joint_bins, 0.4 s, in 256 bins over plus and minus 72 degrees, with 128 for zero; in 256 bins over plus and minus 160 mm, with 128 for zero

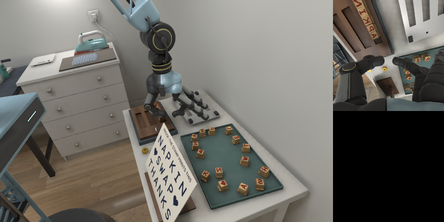R joints -20 31 -1 119 2 29 28, 597 188 76, 2 1 -100, 98 -19 1, 19, tips 0 -22 158, 30 125 157, 0 20 160, -30 124 157. Torso joints 486. Base. Camera 583 -400 502, 1 82 -57, 99 -9 -12

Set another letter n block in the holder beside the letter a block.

131 132 110 121 143 132 162 31 128 128 128 128 128 128 128 128 128 128 128 128 128 128 128 128
